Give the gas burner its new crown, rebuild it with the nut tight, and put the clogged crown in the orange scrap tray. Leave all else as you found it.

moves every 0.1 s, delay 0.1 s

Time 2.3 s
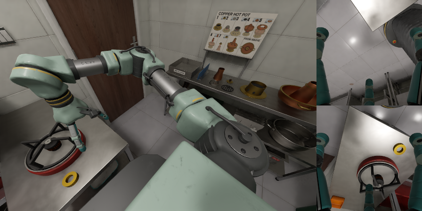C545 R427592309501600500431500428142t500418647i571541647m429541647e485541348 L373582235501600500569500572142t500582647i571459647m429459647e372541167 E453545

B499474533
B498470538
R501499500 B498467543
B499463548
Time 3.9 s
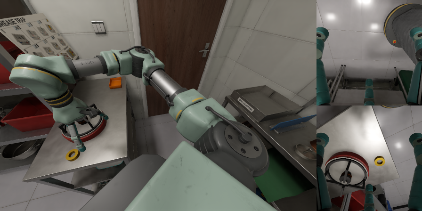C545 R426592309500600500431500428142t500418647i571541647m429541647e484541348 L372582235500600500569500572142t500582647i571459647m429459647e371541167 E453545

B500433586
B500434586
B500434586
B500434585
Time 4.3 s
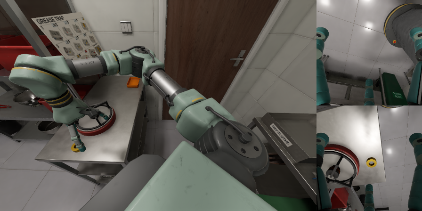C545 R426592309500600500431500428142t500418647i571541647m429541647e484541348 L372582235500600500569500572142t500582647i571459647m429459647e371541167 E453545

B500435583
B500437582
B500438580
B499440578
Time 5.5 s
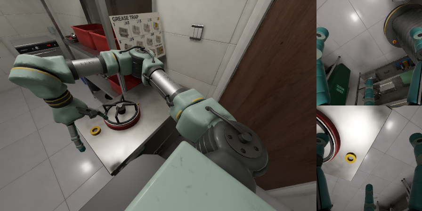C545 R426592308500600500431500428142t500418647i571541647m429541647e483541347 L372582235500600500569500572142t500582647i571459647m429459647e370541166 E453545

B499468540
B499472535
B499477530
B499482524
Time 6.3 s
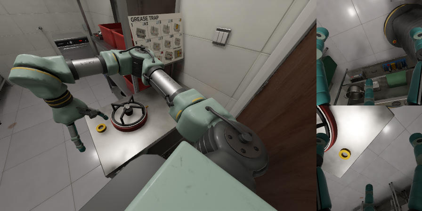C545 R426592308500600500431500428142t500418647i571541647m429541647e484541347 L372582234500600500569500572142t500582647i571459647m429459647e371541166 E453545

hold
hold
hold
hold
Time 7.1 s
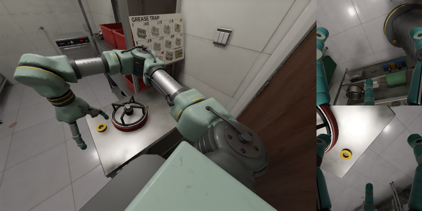C545 R427592311500600500428500430137t500424647i566538647m434538647e486542349 L372582235500600500569500572142t500582647i571459647m429459647e371541167 E453545

R522511562500523500500t500506500i491495500m509495500
R523512566500525500500t500505500i490494500m510494500
R524512567500525500500t500506500i490494500m510494500
R524512567500525500500t500507500i490494500m510494500
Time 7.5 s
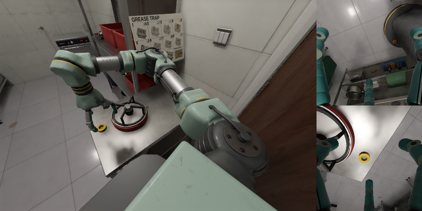C545 R433596329500600500414499449111t500434647i554531647m446531647e498545355 L372582235500600500569500572142t500582647i571459647m429459647e371541166 E453545

R524512567501525500500t500508500i490494500m510494500
R524512568501525500500t500508500i490494500m510494500
R524512568501525500500t500508500i490494500m510494500
R524512567500525500500t500508500i490494500m510494500
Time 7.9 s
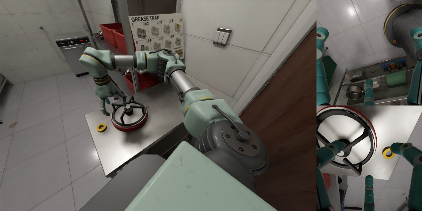C545 R440600350500600500403500475086t500444647i542524647m458524647e510548359 L372582234500600500569500572142t500582647i571459647m429459647e371541166 E453545

R523512565500525500500t500509500i489494500m511494500
R522511562500524500500t500511500i490495500m510495500
R519509553501520500500t500512500i495497500m505497500
R515507541501515500500t500512500i497498500m503498500
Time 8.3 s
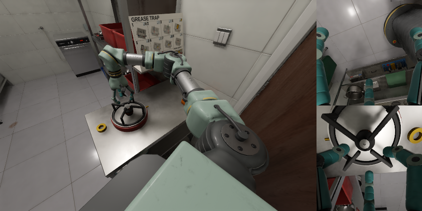C545 R447604371500600499400500502060t500455647i530517647m470517647e517550361 L372582234500600500569500572142t500582647i571459647m429459647e371541166 E453545

R510504525501509500500t500502499i498499499m502499499
Rt500510497i484491494m516491494
Rt500504500i499500500m501500500
Rt500503501
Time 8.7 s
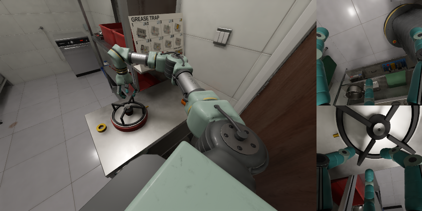C545 R451606382500600500401500515044t500465646i524514645m476514645e518551361 L372582234500600500569500572142t500582647i571459647m429459647e371541166 E453545

Rt500501500i502501501m498501501
Rt500501501i504502501m496502501
Rt500501500
hold
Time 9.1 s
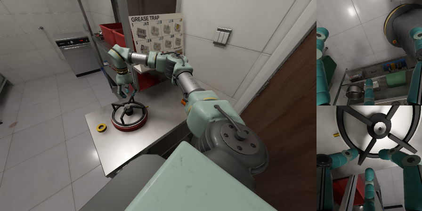C545 R451606382500600500401500515043t500469647i525515646m475515646e519551361 L372582234500600500569500572142t500582647i571459647m429459647e371541166 E453545

R501498498
R502497498
hold
hold
hold
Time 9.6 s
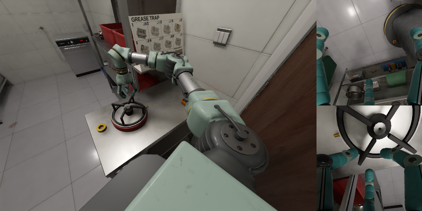C545 R451606382500600500401500515045t500469646i526515647m474515647e519551361 L372582234500600500569500572142t500582647i571459647m429459647e371541166 E453545

hold
R498509498
R496520497
R496530497
R498533498
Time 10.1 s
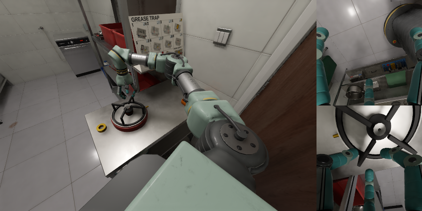C545 R450610382500600500401500515045t500469646i526515647m474515647e518554361 L372582234500600500569500572142t500582647i571459647m429459647e371541166 E453545

R500529499
R501522499
R501513499
hold
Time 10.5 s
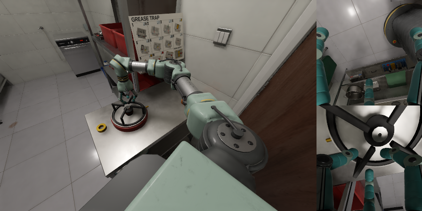C545 R450618381500600500401500515045t500469646i526515647m474515647e518558361 L372582234500600500569500572142t500582647i571459647m429459647e371541166 E453545

hold
Rt500503500i497498500m504498500
Rt500504500i497497500m504497500
Rt500504500i497497500m504497500
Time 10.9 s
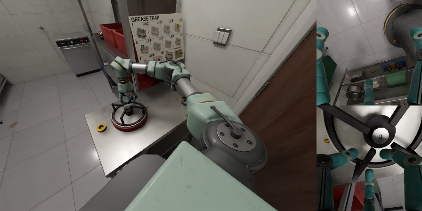C545 R450620382500600500401500516043t500470646i524515646m474515647e518559361 L372582234500600500569500572142t500582647i571459647m429459647e371541166 E453545

Rt500504500i497497500m504497500
Rt500504500i497497500m505498500
R501499500t500504500i497498500m505498500
Rt500504500i497498500m505498500
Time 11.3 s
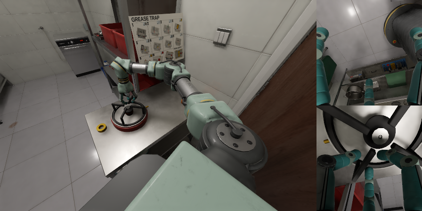C545 R450620381500600500401500516032t500475646i520512646m479512647e518559361 L372582234500600500569500572142t500582647i571459647m429459647e371541166 E453545

Rt500504500i496498500m505497500
Rt500504500m505497500
Rt500504500i496498500m505497499
Rt500504500i496498500m505497499
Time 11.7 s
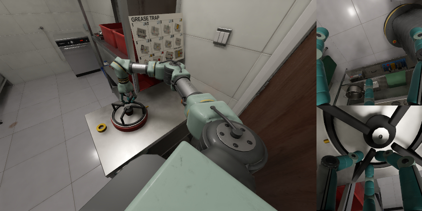C545 R450620382500600500401500515022t500480646i517510646m485509647e518559361 L372582234500600500569500572142t500582647i571459647m429459647e371541166 E453545

Rt500504500i496498500m504497500
Rt500504500i496498500m504497500
Rt500499500i496498500m504497500
Ri496497500m505496499
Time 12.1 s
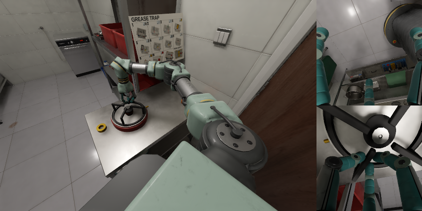C545 R450620382500600500401500515014t500484647i513508647m489507647e518559361 L372582234500600500569500572142t500582647i571459647m429459647e371541166 E453545

Ri501500500m506496499
Rm506496499
Rt500509496i490494494m510493493
Rt500524487i471483478m527483476
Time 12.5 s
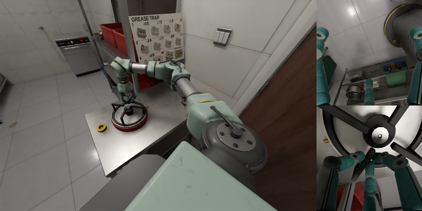C545 R449620382500600500401500515011t500482647i511507647m493506648e518559361 L372582234500600500569500572142t500582647i571459647m429459647e371541166 E453545

Rt500535475i460476459m538476455
Rt500537471i461476453m539475450
Ri462477454
Ri462477455
hold
Rt500535473
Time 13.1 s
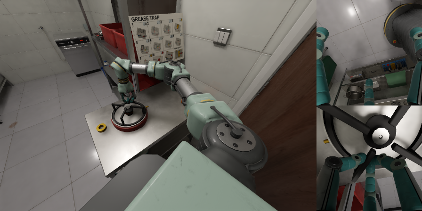C545 R450620381500600500401500515003t500486645i506505644m496505645e518560361 L372582234500600500569500572142t500582647i571459647m429459647e371541166 E453545

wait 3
R501497499
R501496499
hold
hold
R501488495
R500478490
R498464481
R497453473
R496447466
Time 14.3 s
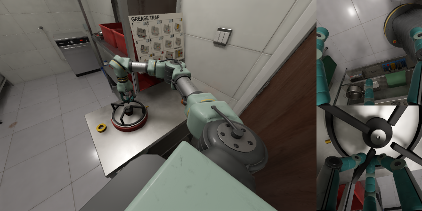C545 R449616379500600500401500516003t500486645i505505644m496505645e518557360 L372582234500600500569500572142t500582647i571459647m429459647e371541166 E453545

R496447464
R497450471
R500452481
R512450492
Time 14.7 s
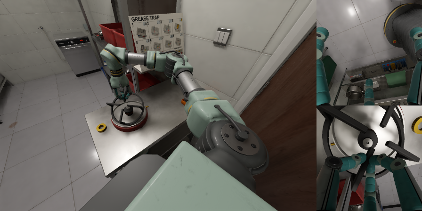C545 R448601369500600501401500515003t500486645i505505644m496505645e518549361 L372582234500600500569500572142t500582647i571459647m429459647e371541166 E453545

R526449499
R544458503
R559470506
R568485508
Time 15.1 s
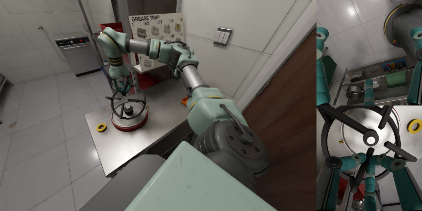C545 R454587368499600501401499515003t500486645i505505644m496505645e524541361 L373582234500600500569500572142t500582647i571459647m429459647e371541166 E453545

R571495509
R571503509
R570508508
R569513508
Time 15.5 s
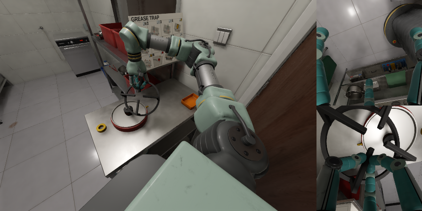C545 R475585371499600501401499515003t500486645i505505644m496505645e544541360 L372582234500600500569500572142t500582647i571459647m429459647e371541166 E453545

R568516508
R567520508
R565523507
R561529506
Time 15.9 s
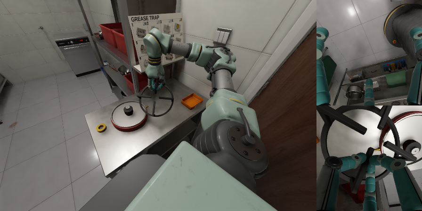C545 R497591374499600500401499515003t500486645i505505644m496505645e564546356 L372582234500600500569500572142t500582647i571459647m429459647e371541166 E453545

R553534505
R537536504
R522535504
R511529512
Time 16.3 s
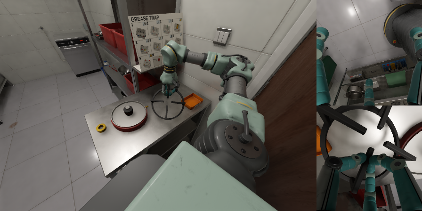C545 R514603376499600500401499515003t500486645i505505644m496505645e579551349 L372582234500600500569500572142t500582647i571459647m429459647e370541166 E453545

R506524522
R505522530
R505523534
R506526532
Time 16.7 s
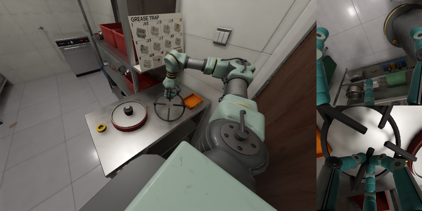C545 R517613383499600500401499515003t500486645i505505644m496505645e580553349 L372582235500600500569500572142t500582647i571459647m429459647e370541166 E453545

R506529530
R505530525
R504530520
R502525514501499499500
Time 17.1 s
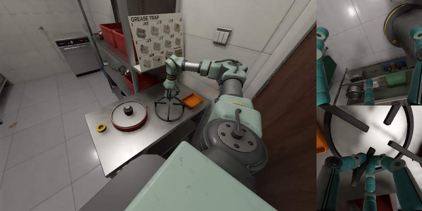C545 R519623393499600499401500515002t500486645i505505644m496505645e575555351 L372582234500600500569500572142t500582647i571459647m429459647e370541166 E453545

R502521509t500528481i469480469m533479465
R501512505t500511495i488492492m513492491
R501505501501500500500t500499500i501500500m499500500
Rt500498500i501501500m498501500
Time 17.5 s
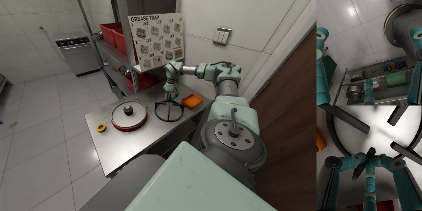C545 R519631397500600499401500515003t500485645i505505644m496505646e573558352 L372582234500600500569500572142t500582647i571459647m429459647e370541166 E453545

Rt500498500i502501500m498501500
Rt500497499i503501499m498501499
Rt500487500i513507501m485507500
Rt500483501i518508502m480509500
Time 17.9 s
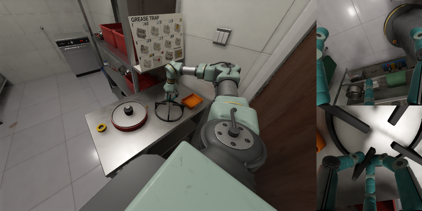C545 R520631398500600500401500515011t500481645i508507644m492507646e572558353 L372582235500600500569500572142t500582647i571459647m429459647e370541166 E453545

Rt500489501m483508501
Rt500498500
R500498499t500502500m497501500
R500496499i504501501
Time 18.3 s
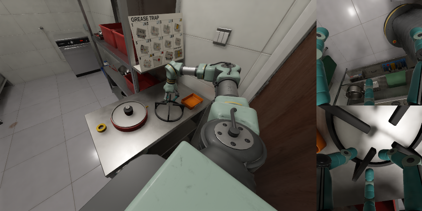C545 R520631398500600500401500515044t500468646i523514646m474515647e573558353 L372582235500600500569500572142t500582647i571459647m429459647e370541166 E453545

R499486499i504501501
R499474498t500502500i502500500m501499500e500491501
R495466496t500505499i492495498m508496498e498488502
R488465493t500514495i480489491m518490492
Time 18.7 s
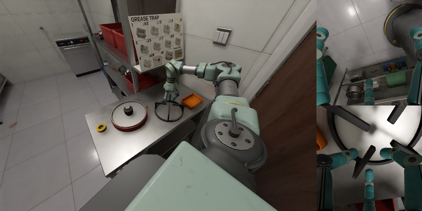C545 R519628398500600500401500515045t500470646i527515647m474515646e573557352 L372582235500600500569500572142t500582647i571459647m429459647e370541166 E453545

R472468488t500503500i495498499m505497499
R456471482t500496502i506504503m494503503
R443475477t500492503i511507505
R436479473i507504502m493504502
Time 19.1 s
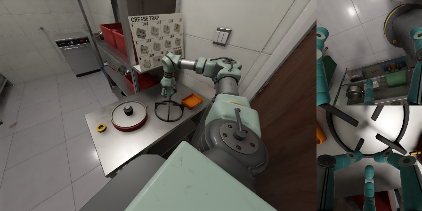C545 R512618395500600500401500515028t500475645i518510644m482510644e570554354 L372582235500600500569500572142t500582647i571459647m429459647e370541166 E453545

R433483472
R432485471
R432488471
R432490471500499500500e442495511 Le500500502
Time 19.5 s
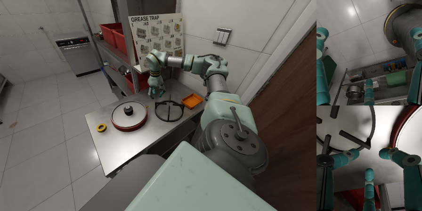C545 R492613387500600500401500515041t500471647i525514646m475514646e557552359 L372582235500600500569500572142t500582647i571459647m429459647e370541166 E453545

R432492471e439495508
R432494471
R433497472
R437502473
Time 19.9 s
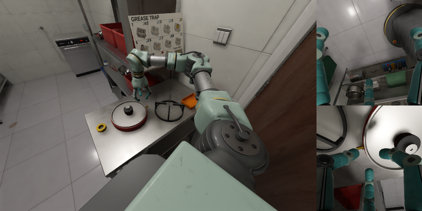C545 R470610378501600500401501514042t500471647i525514646m475514646e538551362 L372582235500600500569500572142t500582647i571459647m429459647e371541166 E453545

R449507478
R463511483
R478509490
R490505495
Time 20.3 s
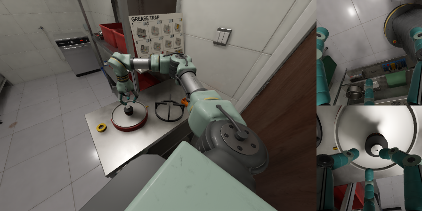C545 R452612371501600500401501514042t500471647i525514646m475514646e522552362 L372582235500600500569500572142t500582647i571459647m429459647e371541166 E453545

hold
hold
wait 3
R501500500
hold
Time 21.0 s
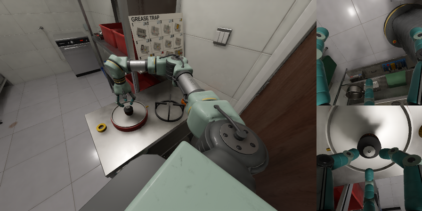C545 R449613370500600500401500514042t500471647i525514646m475514646e519553361 L372582234500600500569500572142t500582647i571459647m429459647e371541166 E453545

hold
hold
R501508499
R501515499
R501521499
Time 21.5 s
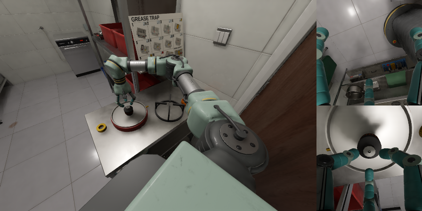C545 R449614370500600500401500514042t500471647i525514646m475514646e519553361 L372582234500600500569500572142t500582647i571459647m429459647e371541166 E453545

R501521500
R502518500500499501500
R502514499t500504500i497498500m503498500
R502508499t500505500i496498500m504498500
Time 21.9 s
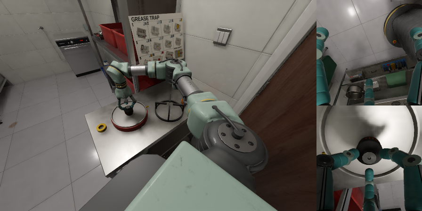C545 R449621370500600500401500514042t500471647i525514646m475514646e519558361 L372582234500600500569500572142t500582647i571459647m429459647e371541166 E453545

R501504499500500500500t500505500i496498500m504498500
Rt500505500i496498500m504498500
Rt500505500i496498500m504498500
Rt500505500i496498500m504498500
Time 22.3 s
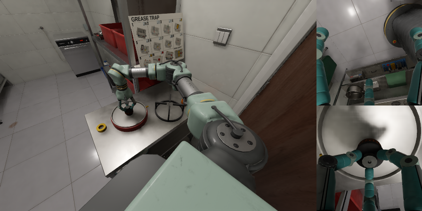C545 R449623370500600500401500513032t500477647i521512646m479512646e519559361 L372582234500600500569500572142t500582647i571459647m429459647e371541166 E453545

Rt500505500i496497500m504498500
Rt500499500i496497500m504497500
Rt500502499i499499499m501499499
Rt500508497i492495496m508495496
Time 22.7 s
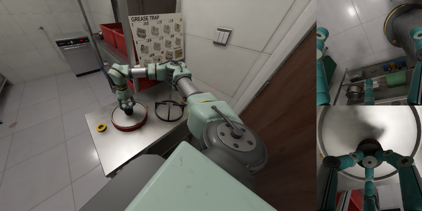C545 R449623370500600500401500513025t500479647i517510647m483510647e519559361 L372582234500600500569500572142t500582647i571459647m429459647e371541166 E453545

Rt500515493i485491491m515491491
Rt500518491i480489488m520489488
Rt500517492m519489489
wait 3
R500497499
hold
hold
R500497498500491500500
R500497498500480500500
R500497498500466500500
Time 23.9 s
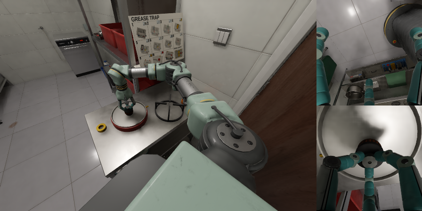C545 R449624370500600500400500509021t500482646i516510646m484509646e519559361 L372582234500600500569500572142t500582647i571459647m429459647e371541166 E453545

R501497497500455500500
R501497498500444501500i483486489m521493489
R502497498500439501500
R501497498500453500500i488482490m524499489
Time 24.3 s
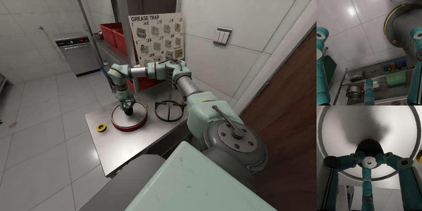C545 R449624370500600500405500469021t500483646i512513645m481504646e519557361 L372582234500600500569500572142t500582647i571459647m429459647e371541166 E453545

R501497498500471500500i490478490m526502490
Ri492476490m527504490
Ri492475489m527505489
hold
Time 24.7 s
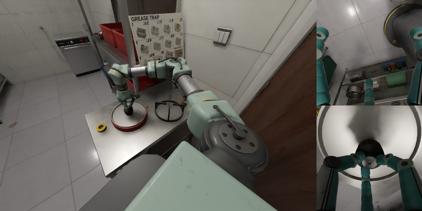C545 R449623370500600500425500434021t500483646i512514646m481503646e519555361 L372582234500600500569500572142t500582647i571459647m429459647e371541166 E453545

Ri485480488m523500489
R503497495500496500500i482484488m519496490
R503497496500476500500i480487488m517495490
R502497496500452500500
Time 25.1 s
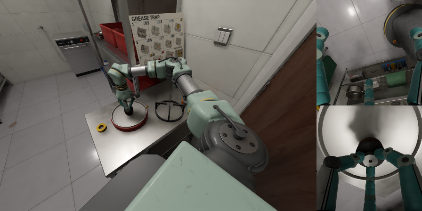C545 R449623370500600500427500432021t500483646i520507646m487510645e520555361 L373582234500600500569500572142t500582647i571459647m429459647e371541165 E453545

R502497497500434499500
R502497497500425499500
R503497497500422499500i479487488m518494490
R503497498500420500500
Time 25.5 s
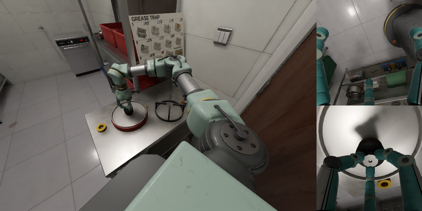C545 R449623370500600501478500403021t500483646i519508646m487510645e519553361 L373582234500600500569500572142t500582647i571459647m429459647e371540165 E453545

R504497498500420500500
R504497499500420500500
R504497500500420499500i479488488m517494491
R503497500500420499500
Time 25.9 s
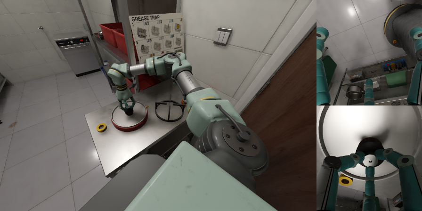C545 R449623370499600500560500420021t500483646i519508646m487510645e518550361 L373582234500600500569500572142t500582647i571459647m429459647e371541166 E453545

R503497501500420500500
R503497501500420500500
R503497501500420500500
R502497501501419500500t500514493i478488488m518494490
